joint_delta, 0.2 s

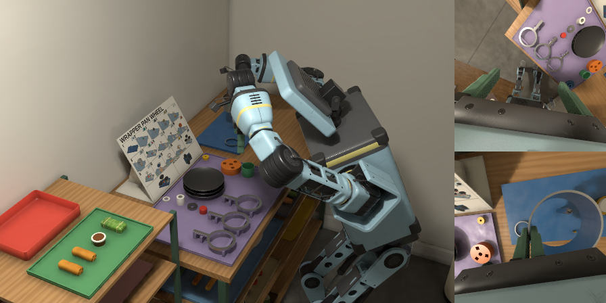R joints 123 97 -84 95 85 -89 21, 395 -647 1020, 24 -9 -97, -40 -92 -1, 5. L joints 147 19 -76 84 -60 115 -105, 425 76 1266, 0 0 -100, 0 -100 0, 110. Torso joints 419. Base. Camera 573 1596 2193, -6 -84 -54, -100 7 0

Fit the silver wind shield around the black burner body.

R499513508422494501428495 L502499501499500501500500 T499 B500500500
